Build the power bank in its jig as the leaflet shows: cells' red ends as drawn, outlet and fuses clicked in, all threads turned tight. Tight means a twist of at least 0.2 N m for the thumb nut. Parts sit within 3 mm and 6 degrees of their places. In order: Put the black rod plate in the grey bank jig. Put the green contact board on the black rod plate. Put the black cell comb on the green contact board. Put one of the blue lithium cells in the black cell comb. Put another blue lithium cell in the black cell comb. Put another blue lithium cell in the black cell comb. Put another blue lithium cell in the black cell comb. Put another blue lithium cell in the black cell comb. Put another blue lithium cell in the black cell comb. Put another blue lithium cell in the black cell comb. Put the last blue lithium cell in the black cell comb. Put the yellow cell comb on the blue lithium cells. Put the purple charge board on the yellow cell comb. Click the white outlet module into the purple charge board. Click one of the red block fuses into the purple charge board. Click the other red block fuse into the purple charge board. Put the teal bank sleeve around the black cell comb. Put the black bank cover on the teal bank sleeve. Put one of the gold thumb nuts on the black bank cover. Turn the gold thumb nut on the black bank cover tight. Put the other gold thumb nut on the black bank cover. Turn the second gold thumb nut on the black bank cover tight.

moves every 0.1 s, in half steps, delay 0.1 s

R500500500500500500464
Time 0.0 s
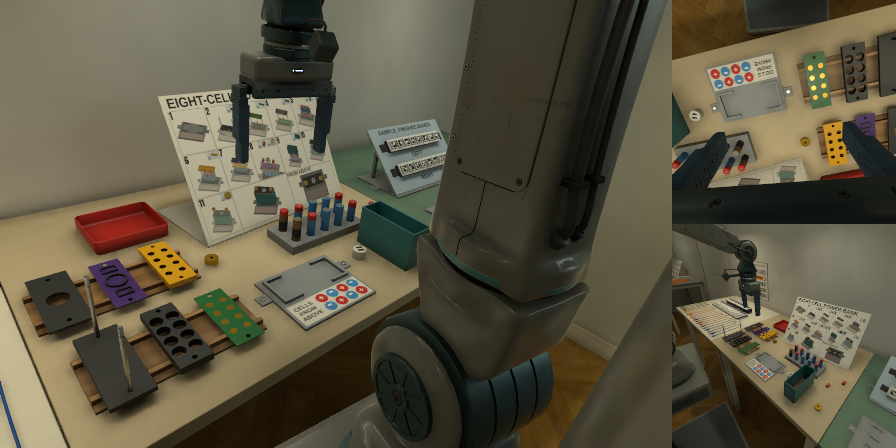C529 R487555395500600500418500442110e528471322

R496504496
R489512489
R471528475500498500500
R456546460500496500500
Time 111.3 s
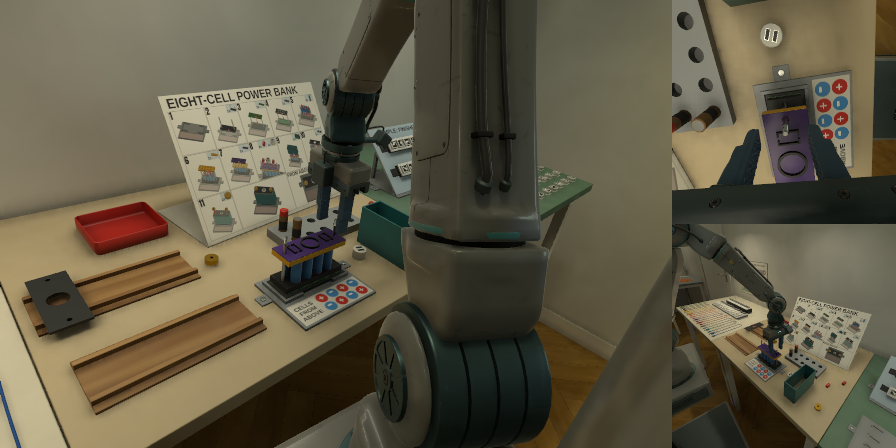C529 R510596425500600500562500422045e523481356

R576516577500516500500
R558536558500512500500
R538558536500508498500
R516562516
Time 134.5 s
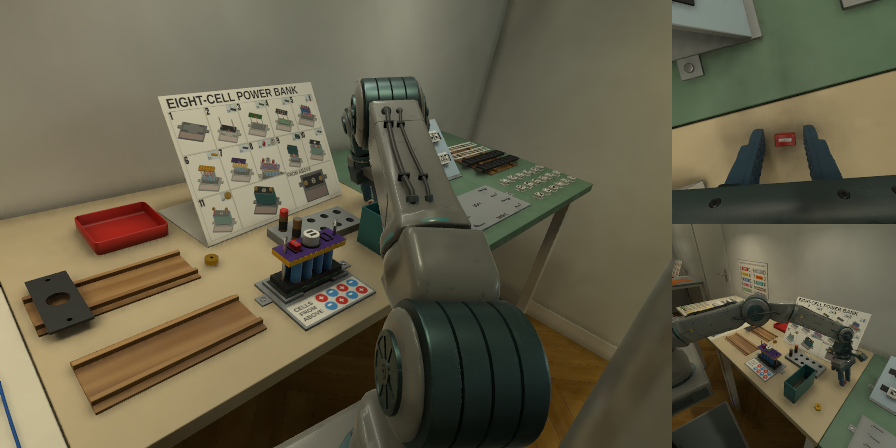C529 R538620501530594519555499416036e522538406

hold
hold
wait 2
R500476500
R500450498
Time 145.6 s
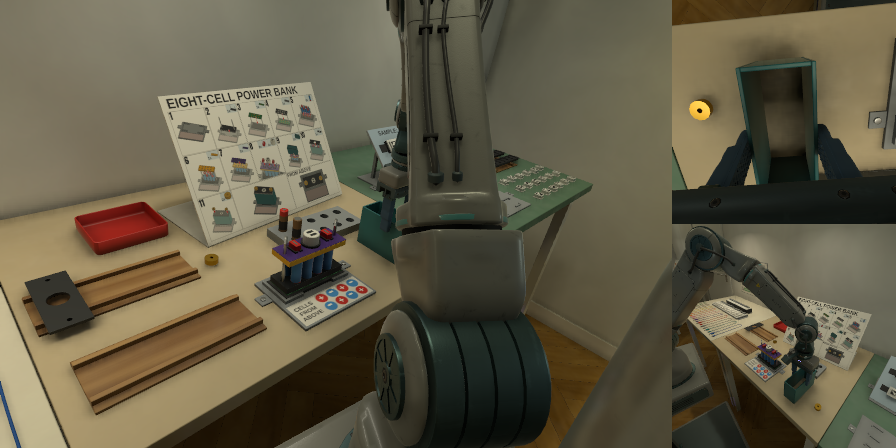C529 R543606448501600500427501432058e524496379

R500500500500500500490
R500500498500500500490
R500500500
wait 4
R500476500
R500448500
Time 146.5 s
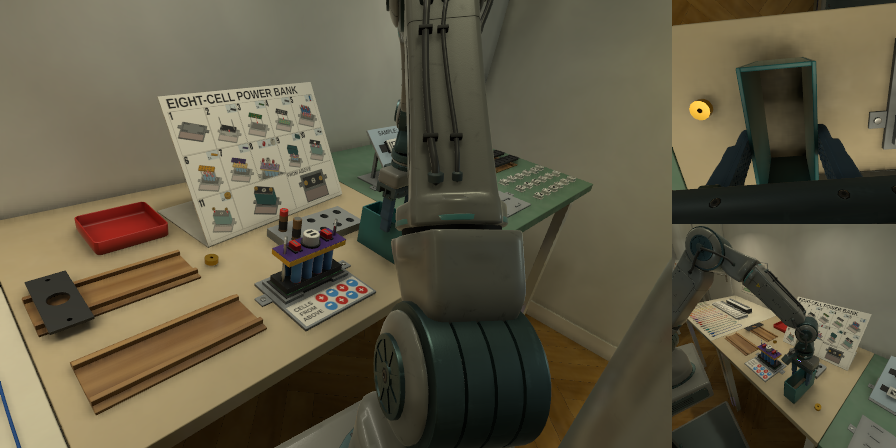C529 R543606448501600500427501432058e524496379

R500414500
R496398496500496500500
R487400491500486500500
R476414480500474500500
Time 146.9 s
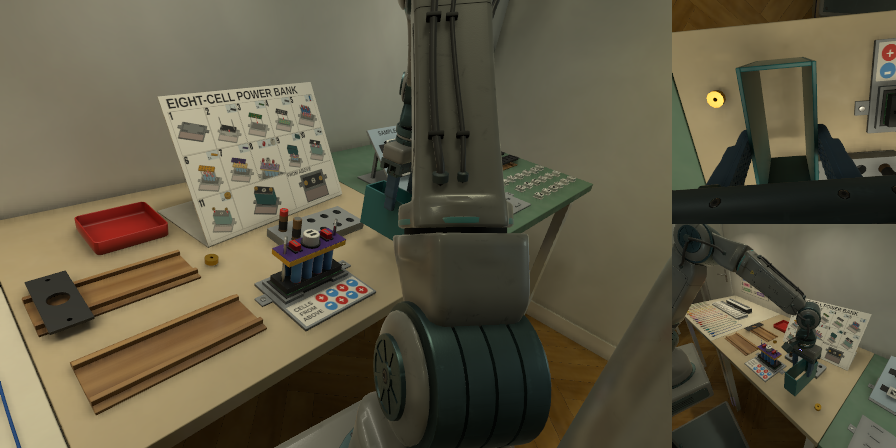C529 R543591448501600500428501431058e524490372

R467438475500466500500
R463458472500462500500
R463476472498462500500
R463484472498460500500
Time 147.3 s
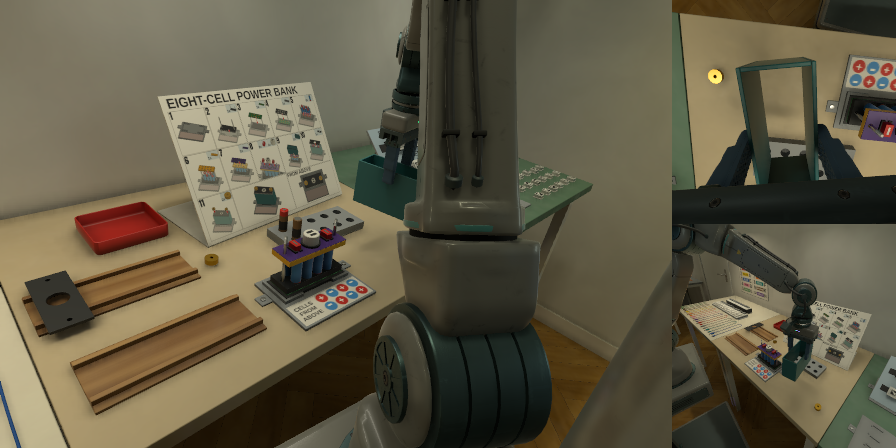C529 R537577443501600501445501417058e524484363

R463488470500460500500
R463492470500460502500
R463492470500460500500
R463492472500460500500
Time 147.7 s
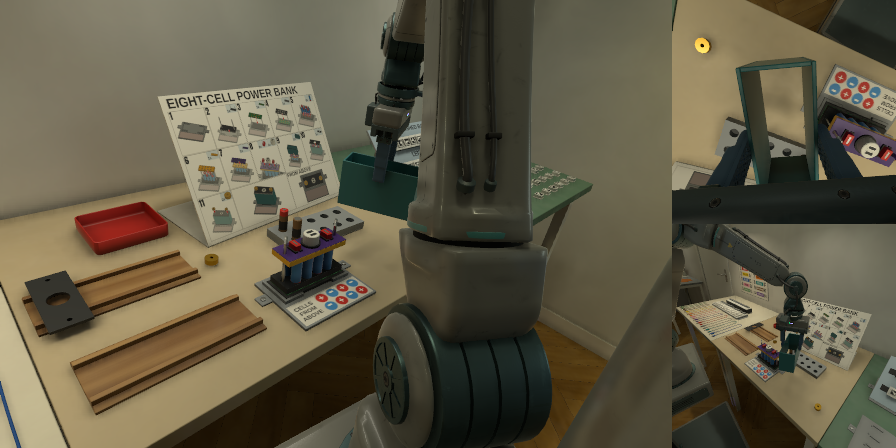C529 R529575437501600500470500404058e524481356

R461492470500462500500
R463492470498462500500
R463492470498460500500
R461492470500460500500
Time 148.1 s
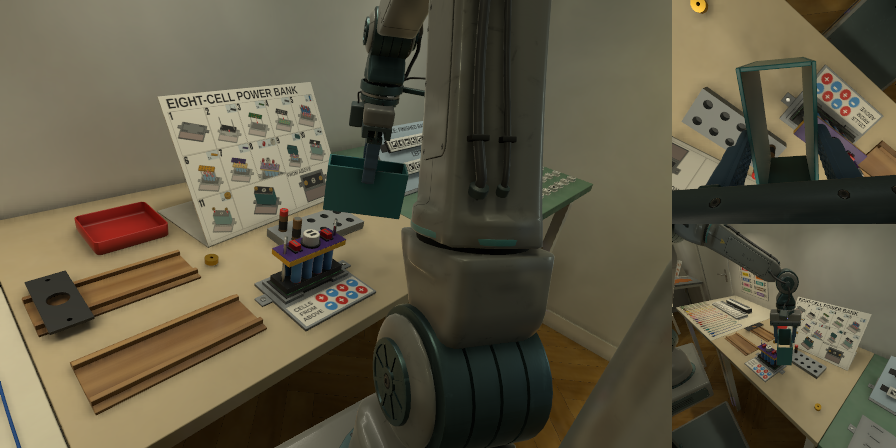C529 R521573431501600500498500400058e524478351

R463492470500460500500
R463492470500460500500
R463492470498460500500
R461492470500460500500
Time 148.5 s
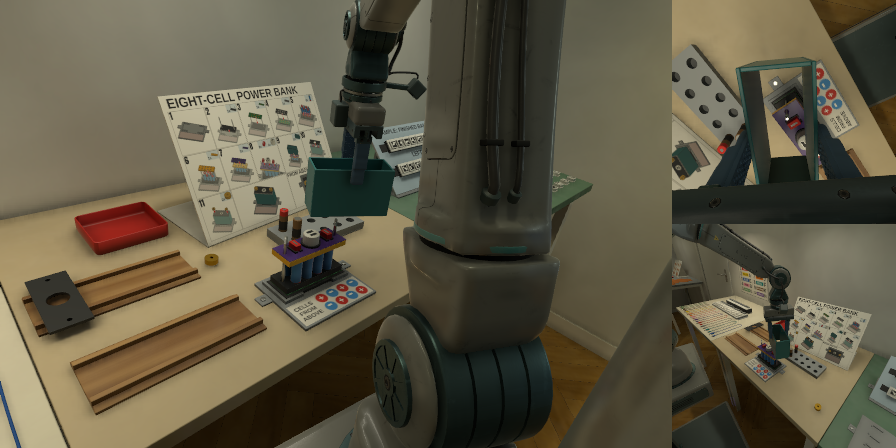C529 R513572425501600500527500404058e524476345

R461492470500460500500
R463492470500462500500
R465496471500462500500
R467504473500464500500
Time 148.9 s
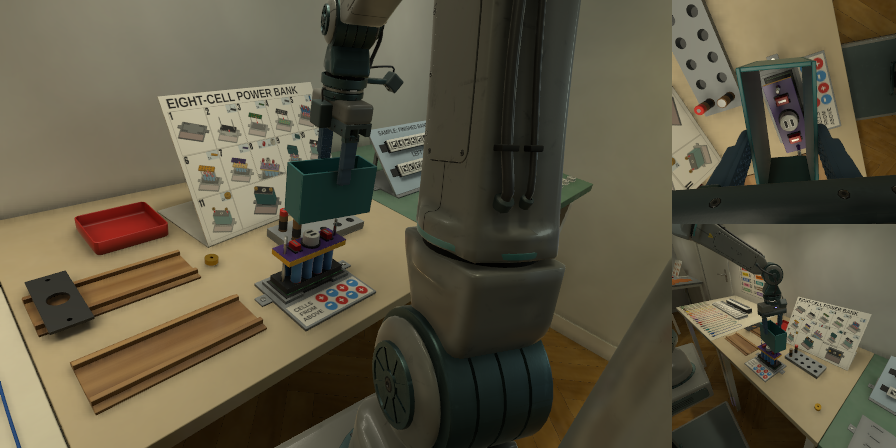C529 R505570419501600500553500415058e524475341

R476522480498474500500
R487534491498488500500
R496528498
hold
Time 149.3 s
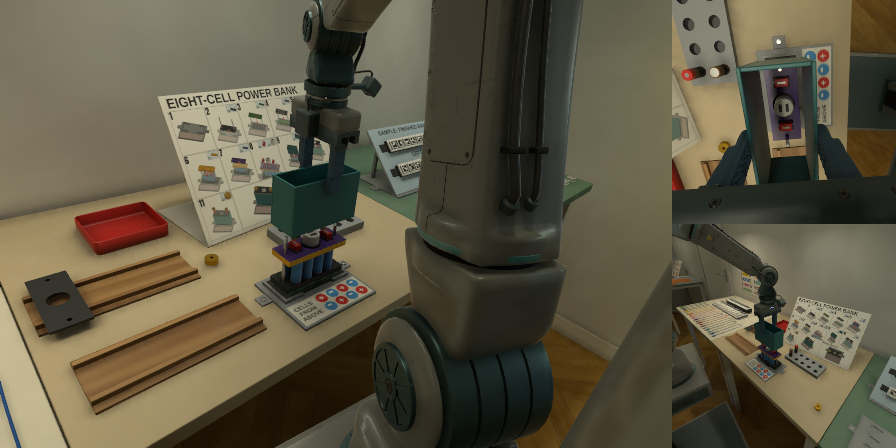C529 R500574415501600499568499427058e523475340

hold
hold
R500516500502498502500
R500532500
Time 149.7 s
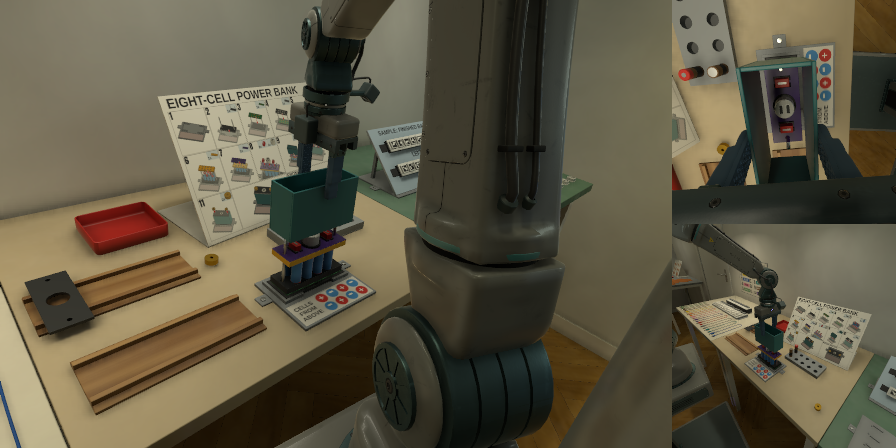C529 R500575415501600499568499427058e523475341

R500540500
R500536500
R500528498
R500516500
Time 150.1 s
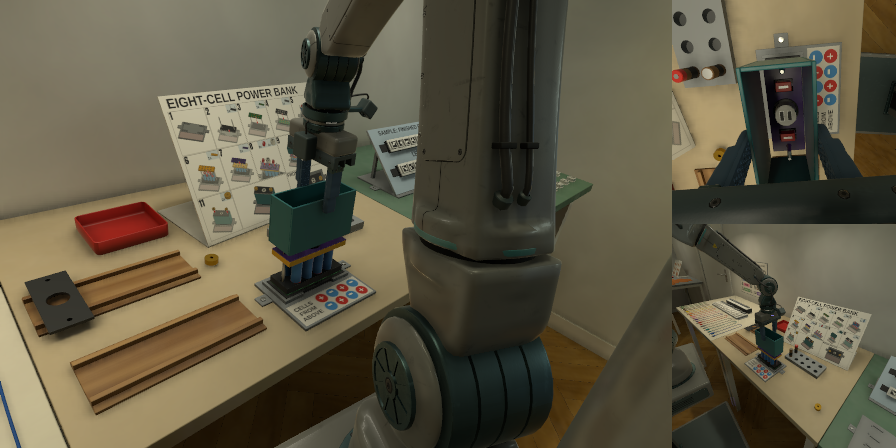C529 R500583415500600500569500427058e522476344

R500512500
R500512500
R500510500
R500510500
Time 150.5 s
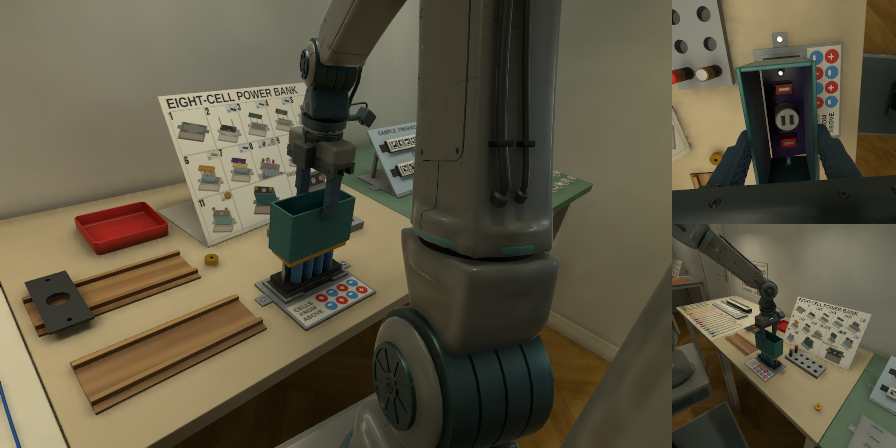C529 R500585415500600500569500427058e522476345

hold
hold
R500498500
R500488502500500500500
R500484502
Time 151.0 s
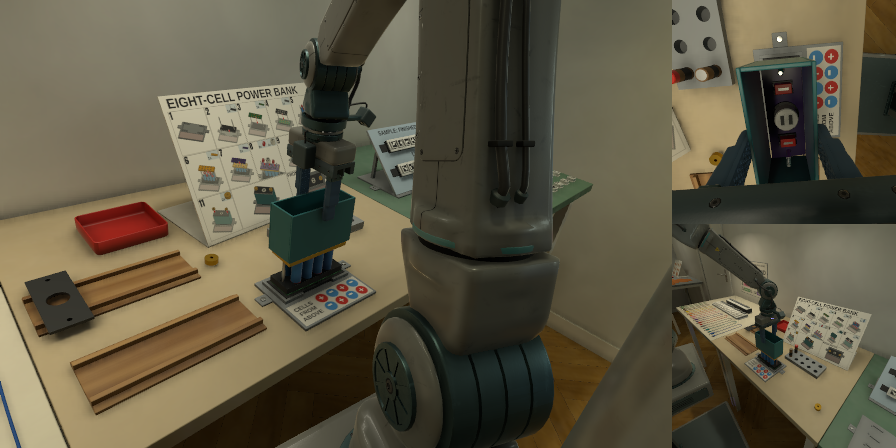C529 R500585415500600500569500427058e522477345

hold
hold
hold
R500506500
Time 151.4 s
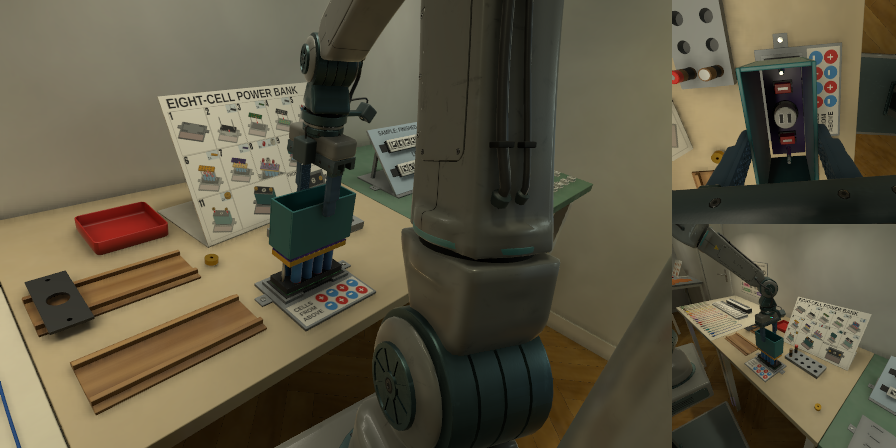C529 R500583415500600500569500427058e522476344

R500512498500502500500
R500516498
R500512500
R500510500
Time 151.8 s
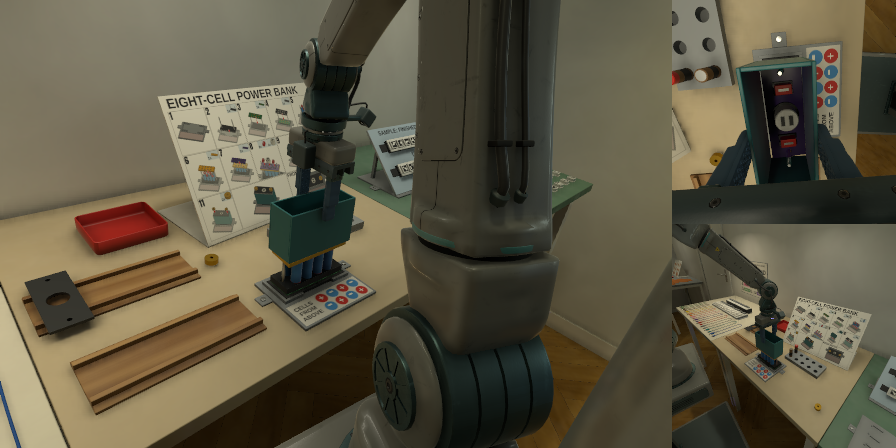C529 R500586415501600500568499427058e522477345

R500504500
hold
hold
R500522500
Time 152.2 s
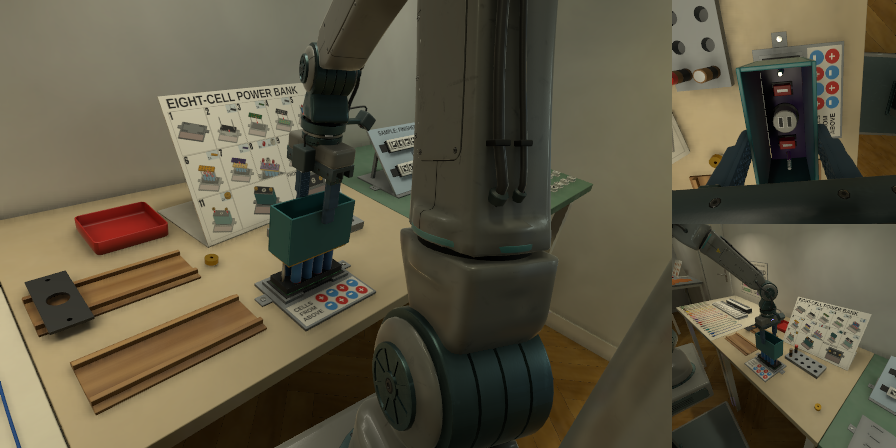C529 R500587415500600500568500427058e521477346

R500544500
R500556500502500502500e483512526
R500552498
R502536498
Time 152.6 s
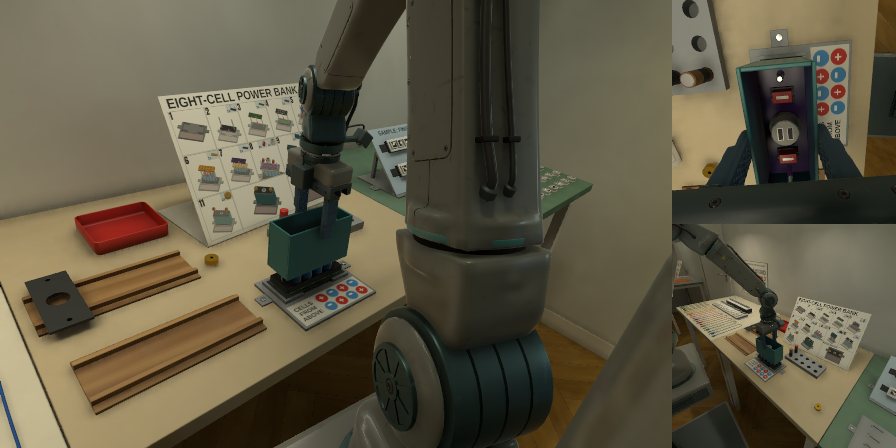C529 R500595415500600501568501427058e519478350

R502524500
R502520502
R500524500
R500518500
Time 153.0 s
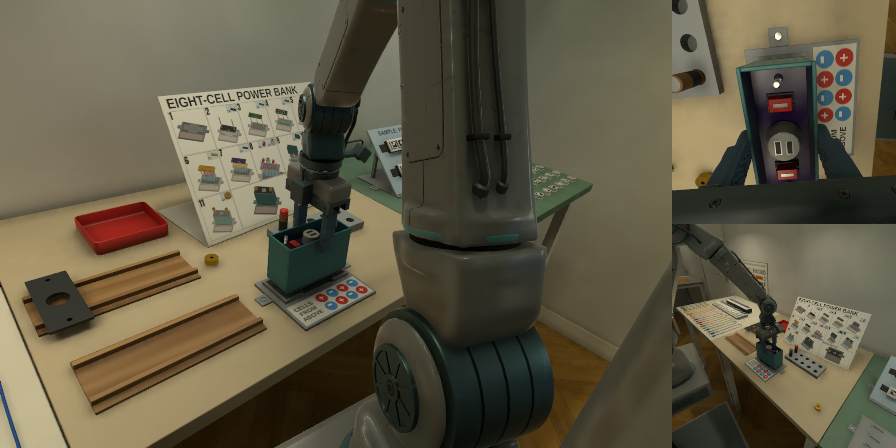C529 R500601415500600501568501427058e518480353

hold
hold
R500502500500500500511
hold
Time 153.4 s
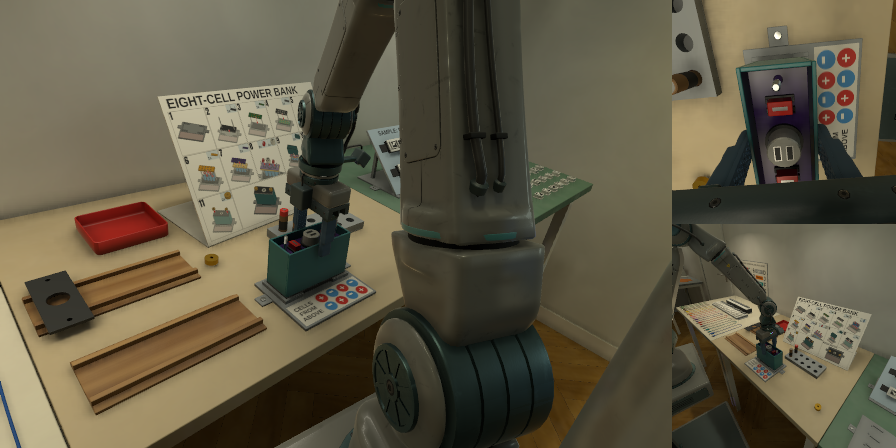C529 R500603415500600501568501427058e517481355

hold
hold
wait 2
R500478500
R500456500
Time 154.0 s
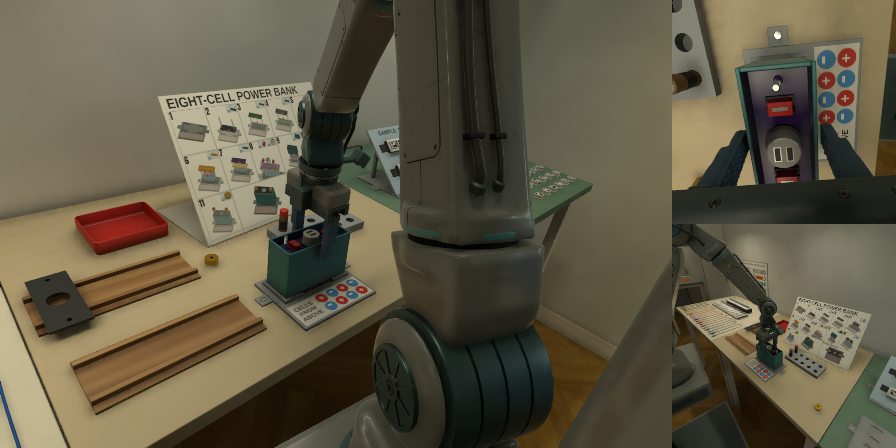C529 R500603414500600501568501427069e517481355

R500438500
R494438499500502500506
R471452491500514500500
R446472481500524500500
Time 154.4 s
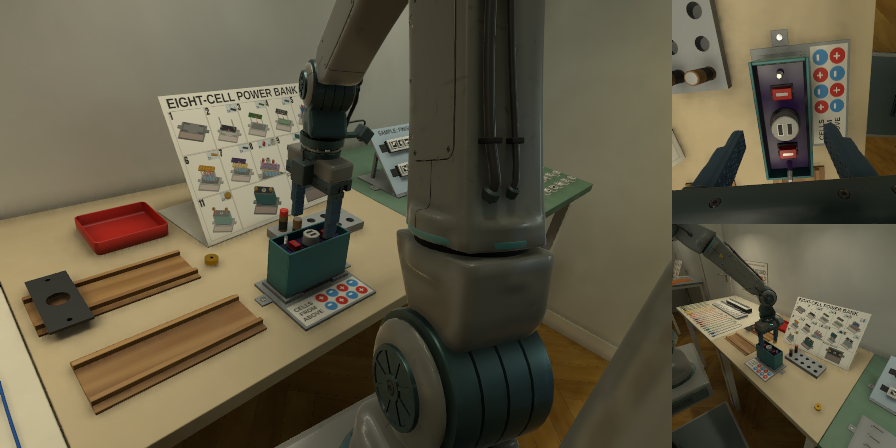C529 R499591414500600501567501426075e520478348

R427492475500532500500
R421502474500536500500
R417506472498538500500
R417506470498538500500
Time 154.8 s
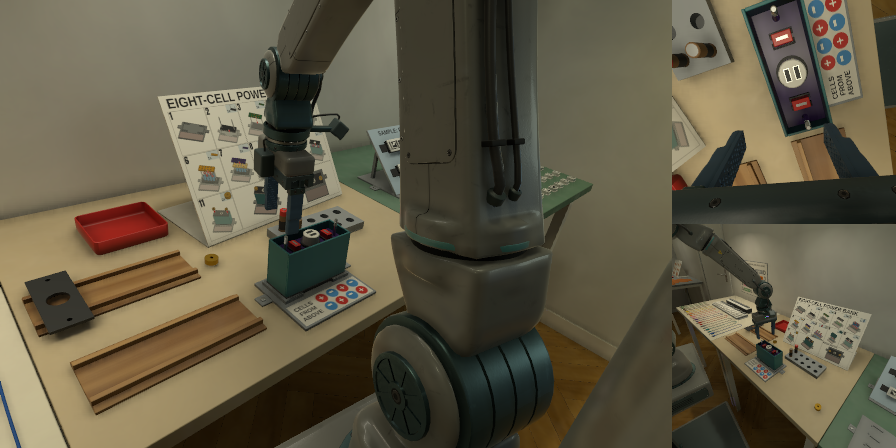C529 R485589409500600501548501412075e516477345

R417508470500538500500
R417508470500538500500
R417506470500538502500
R419508470500540502500
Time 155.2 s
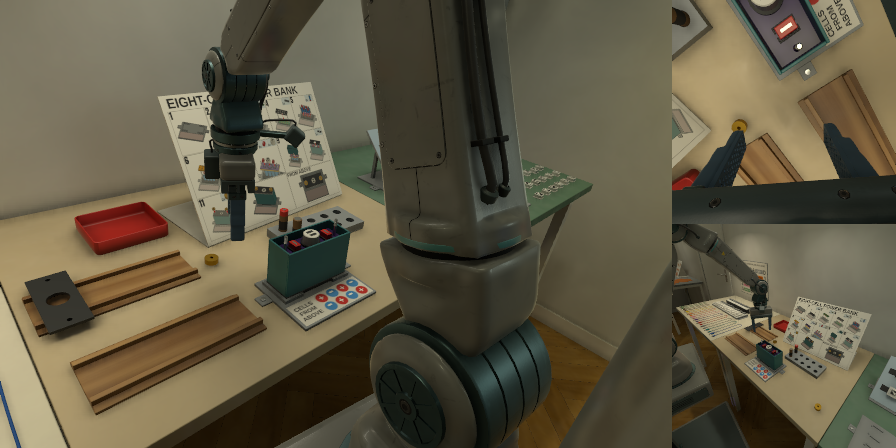C529 R467590404501600501522501403075e509479345

R419508472500538500500
R417510472498538500500
R417512472498538500500
R421516472500538502500
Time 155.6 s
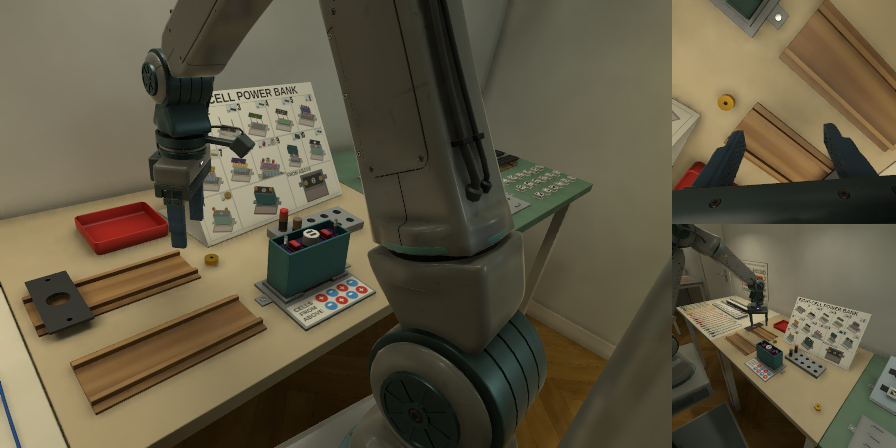C529 R450592398501600501495501400075e500482345

R421520472500538502500
R423524472500538502500
R423528472500538500500
R425532473500538500500
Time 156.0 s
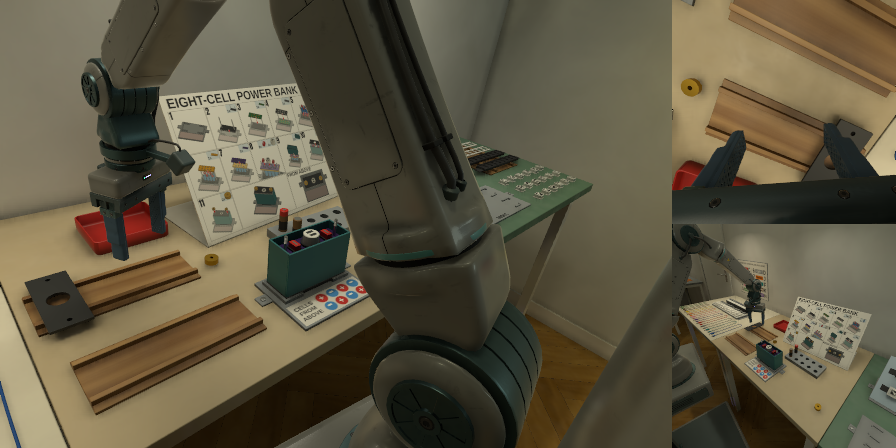C529 R434597392501600501468501405075e490486345

R425536473498538500500e437536490
R427538473498538502500
R427540473500538502500
R429540475500536502500
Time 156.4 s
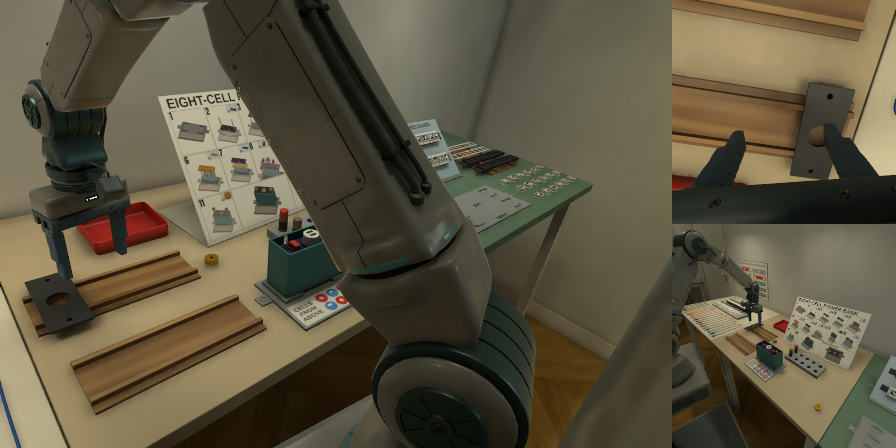C529 R418604387501600500443501418075e477494344

R440534480500530500500
R456524484500522500500
R477512492500512502500
R492504497500504502500
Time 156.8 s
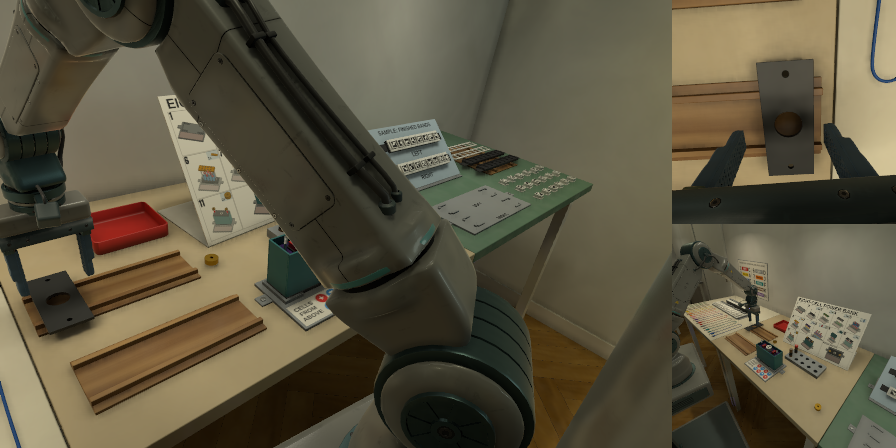C529 R407611383501600500428501431075e467501342

hold
hold
R502516500500500500500
R502532500
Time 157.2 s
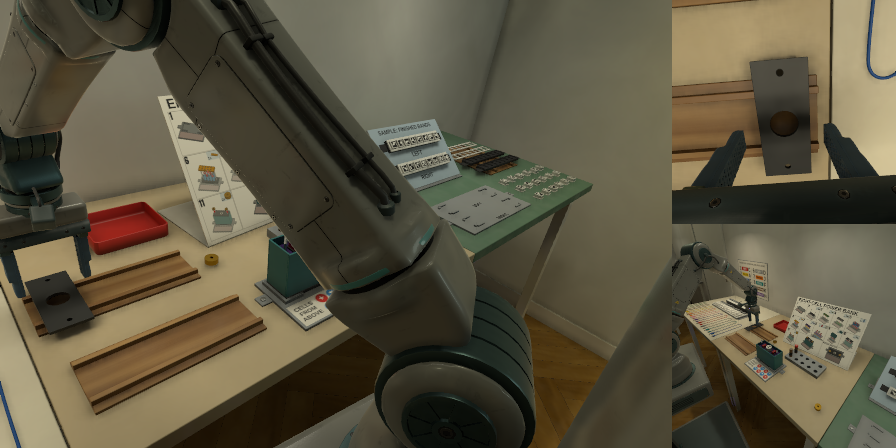C529 R407611383501600500428500431075e466502342

R502540500
R500534500
R502520500
hold
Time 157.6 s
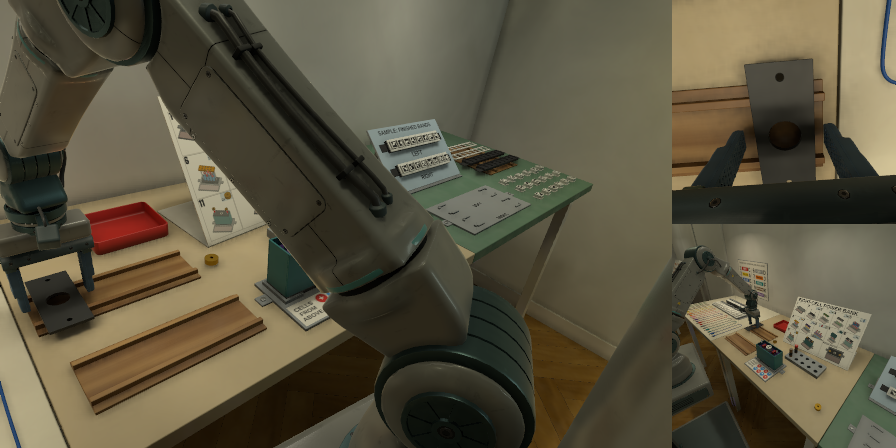C529 R407618383501600500427501431075e464505343

hold
R500500500500502500460
R500500500500502500460
R500500500500500500460
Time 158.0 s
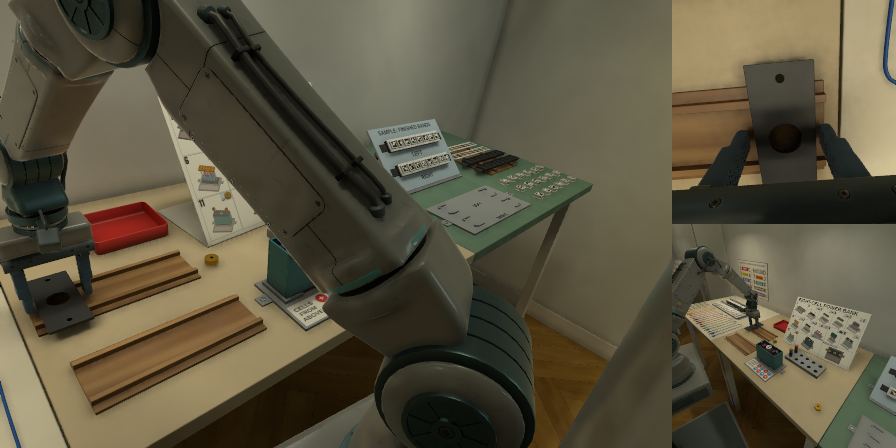C529 R407619383501600500427501432058e464505343

R500500500500500500490
R500500500500500500490
R500500500500500500490
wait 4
R500476500
R504454502500498500500
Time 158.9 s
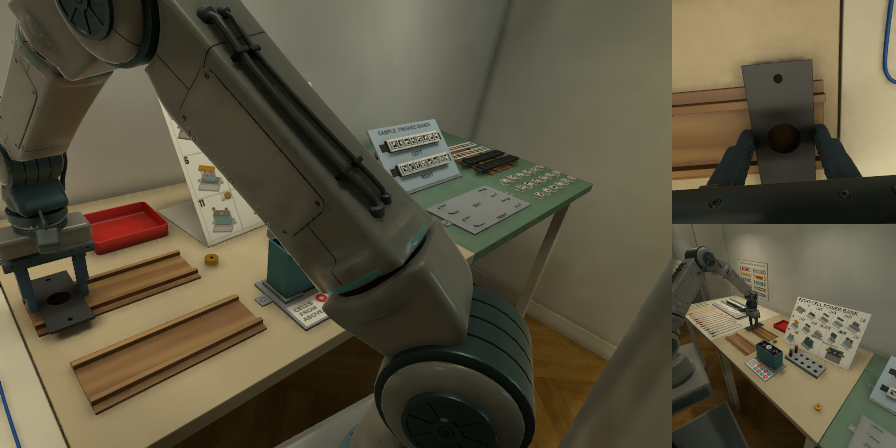C529 R407619383501600500427500432057e464506343

R519440508500490500500
R540444514500482500500
R559454522500472500500
R573464527500464500500
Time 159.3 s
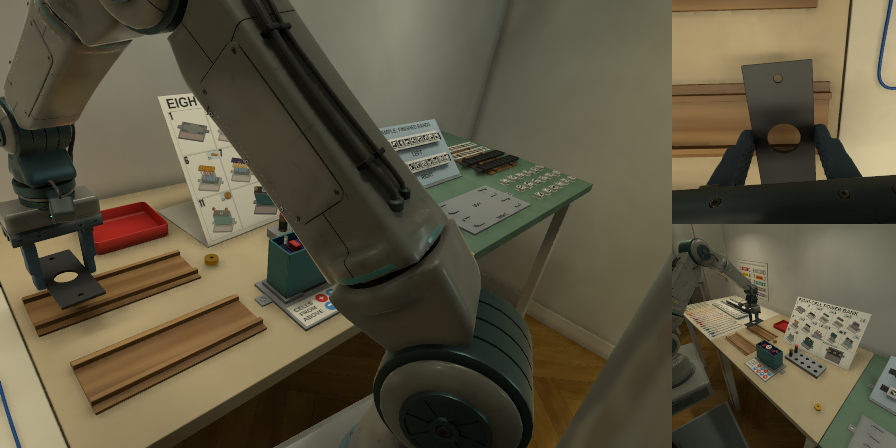C529 R412607385500600500433500425057e469499342

R581470528500460500500
R583470528500460500500
R583468528500460498500
R581468530500460498500
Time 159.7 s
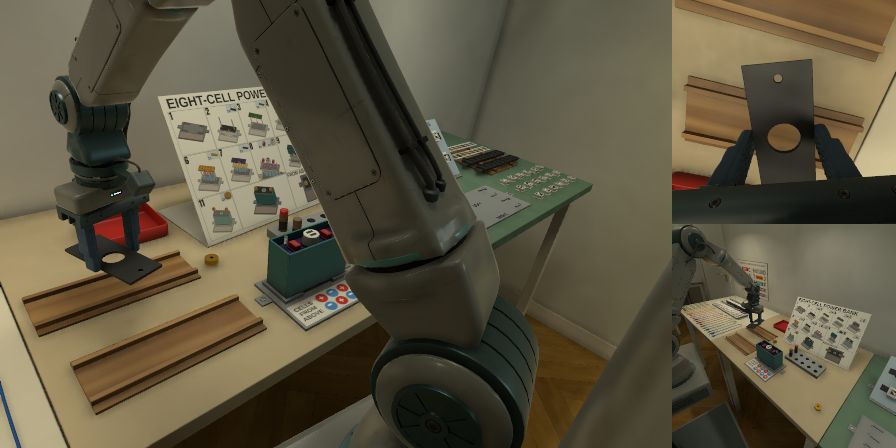C529 R429601390500600500457500410057e482490345

R581470530500460500500
R581470528500460500500
R581470528500462498500
R579470528500460498500
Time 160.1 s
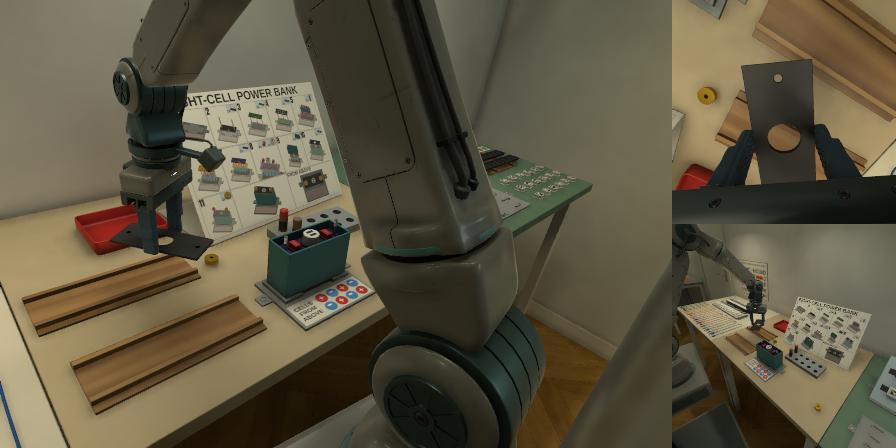C529 R446594396500600500484500401057e494484346

R581472530500460500500
R583474528500460500500
R583478528500460498500
R583484530500460498500
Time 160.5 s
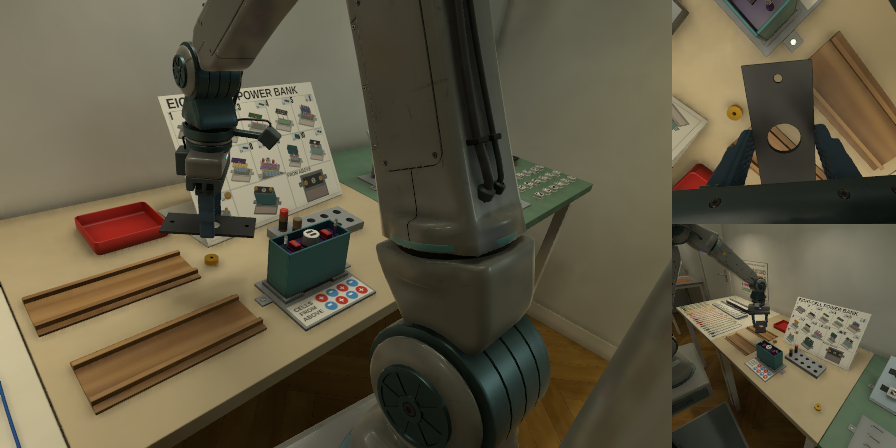C529 R462589402500600500513500401057e506480345

R584490532500460500500
R585496529500460500500
R585500529502460500500
R585506529500460498500
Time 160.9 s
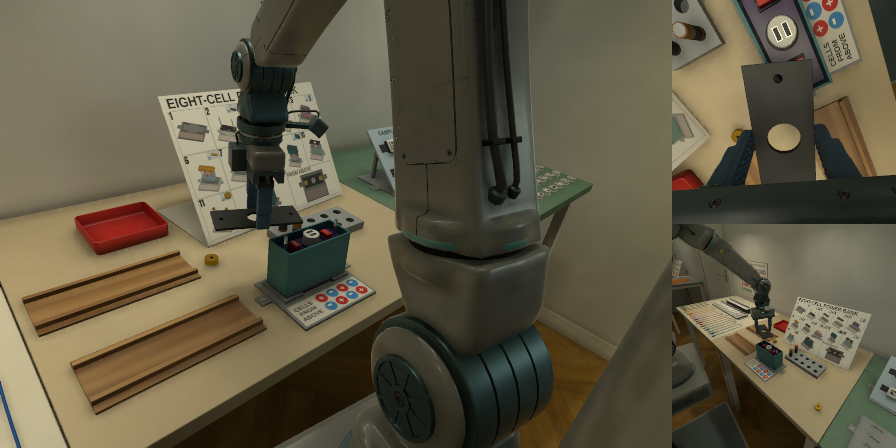C529 R480587408500600500541500409057e514477345

R585508529500460498500
R581510528500462500500
R563516522500472500500
R540520514500482500500
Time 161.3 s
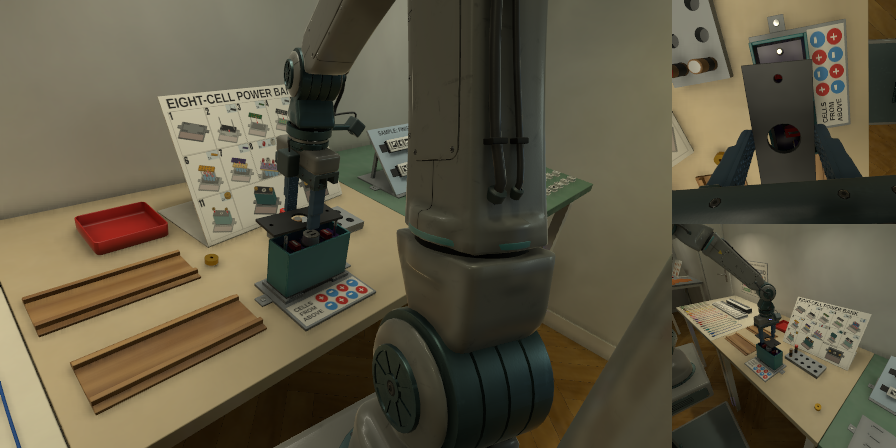C529 R497589413500600500564500423057e519477347

R519516508
R506506501502496500500
R500500500
hold
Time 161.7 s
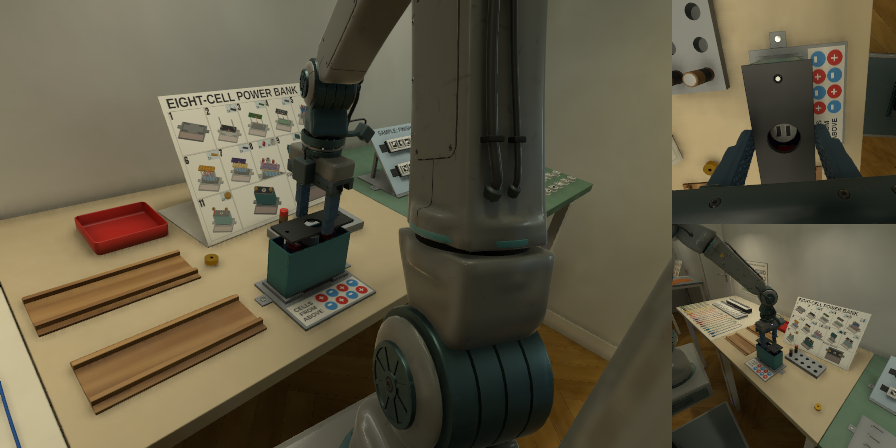C529 R500592415500600500569500427057e520478349

R500500500
R500504500
R498508500
R498512500
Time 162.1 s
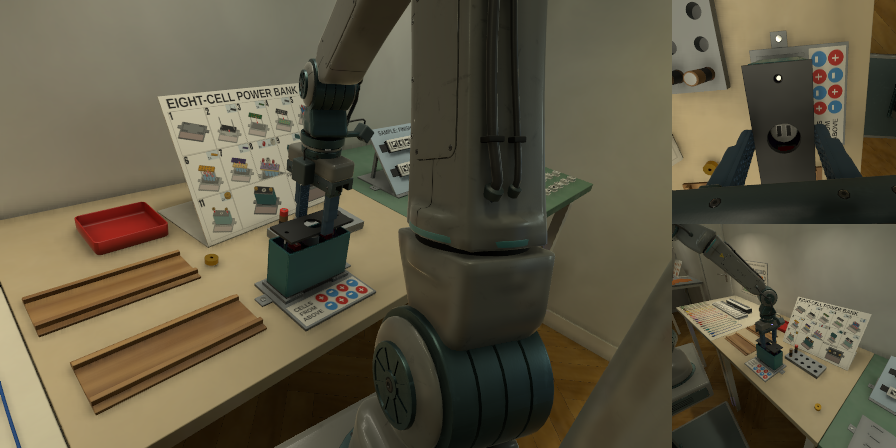C529 R500592415501600500569500427057e520478349

R500510498
R500506498
R500502500
hold
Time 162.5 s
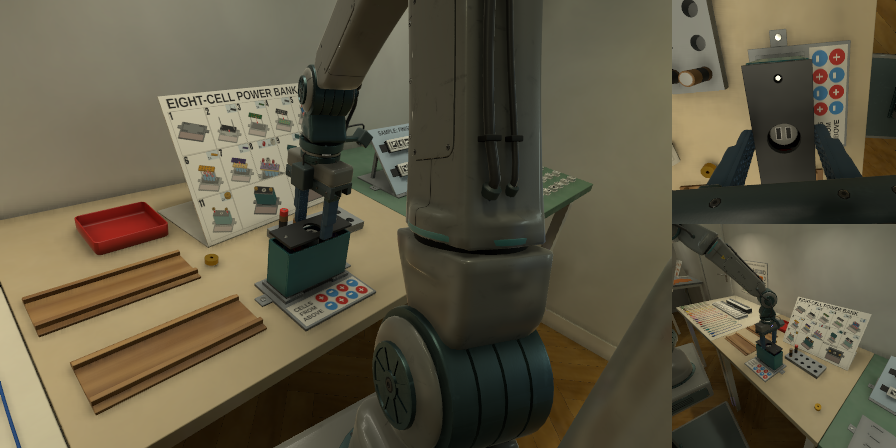C529 R500594414501600500569500427057e520478350

hold
R500512502498500500500
R500522502
R500520502498500500500
hold
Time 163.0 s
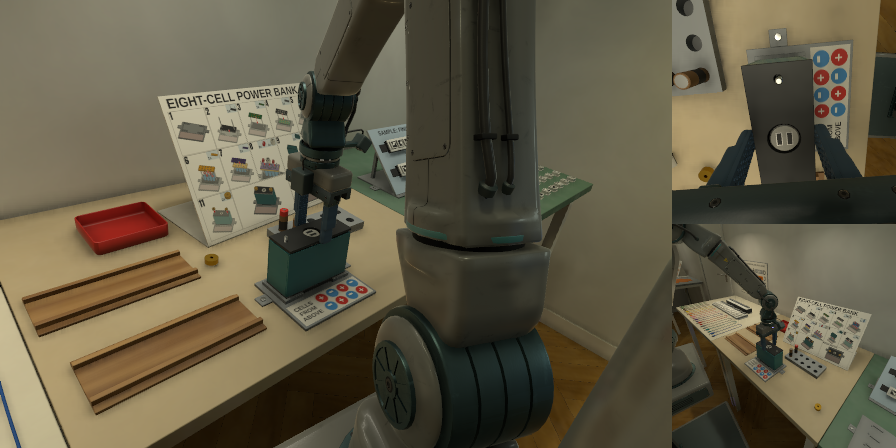C529 R500596415501600499568499427057e519479352

hold
R500506498
R500506496
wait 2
R500500498498500502500
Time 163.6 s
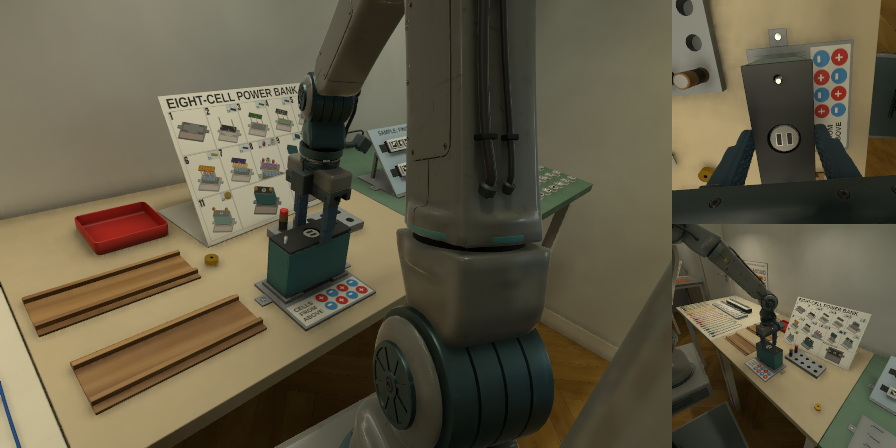C529 R500596415500600499568499427057e519479352

R500496500496500504500
hold
hold
R500498500
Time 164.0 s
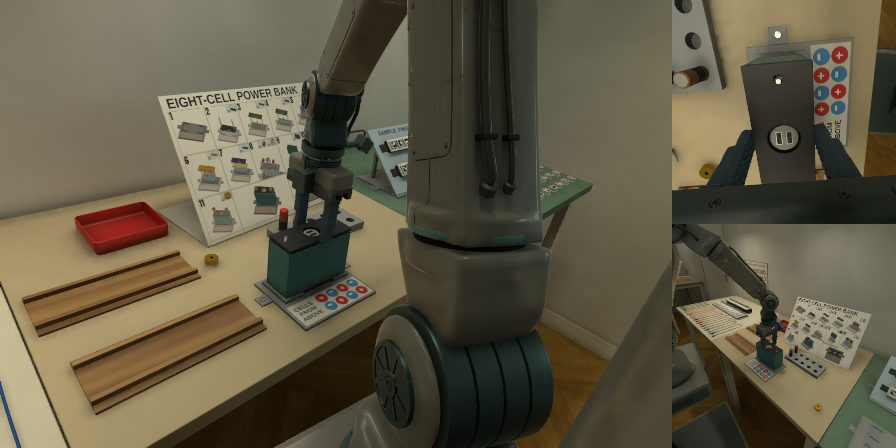C529 R500596415498600498568500427057e520479352

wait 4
R502502500
hold
R502502502500498500500
R500502502500500500500e492502501
